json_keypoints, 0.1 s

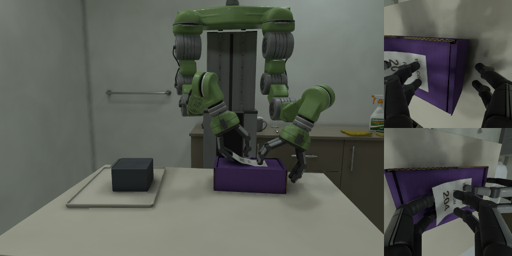R 488 33 102, -1 46 -89, -1 89 46, 22, tips 18 -21 146, 18 18 146, -18 18 146, -18 -19 146. L 489 151 58, 2 -44 -90, 0 90 -44, 100, tips 19 57 147, 18 -59 146, -18 -60 146, -18 57 147. Base. Camera 1388 -5 341, -98 -13 -17, -13 99 0
{"right": {"points": [488.4, -21.9, 209.0, 487.8, 14.1, 92.5, 487.5, 51.9, 111.9], "thumb": [18.2, -20.8, 146.1], "index": [18.4, 17.6, 145.9], "middle": [-18.4, 18.0, 146.1], "ring": [-18.4, -19.0, 145.7]}, "left": {"points": [487.3, 204.6, 165.5, 488.9, 205.0, 31.4, 489.3, 97.5, 84.8], "thumb": [18.8, 57.2, 147.0], "index": [18.4, -58.8, 146.2], "middle": [-18.4, -59.8, 145.9], "ring": [-18.4, 56.9, 146.7]}, "base": [0.0, 0.0, 0.000]}

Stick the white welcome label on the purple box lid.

{"right": {"points": [488.8, -26.1, 208.3, 488.2, 4.5, 89.2, 487.8, 52.8, 113.9], "thumb": [18.2, -27.9, 146.0], "index": [18.4, 21.6, 146.9], "middle": [-18.4, 22.1, 146.1], "ring": [-18.4, -29.1, 146.4]}, "left": {"points": [487.1, 201.6, 160.2, 487.3, 198.9, 29.1, 488.2, 103.3, 73.5], "thumb": [18.8, 57.4, 147.0], "index": [18.4, -52.1, 147.2], "middle": [-18.4, -48.8, 147.9], "ring": [-18.4, 57.1, 146.6]}, "base": [0.1, 0.2, 0.000]}
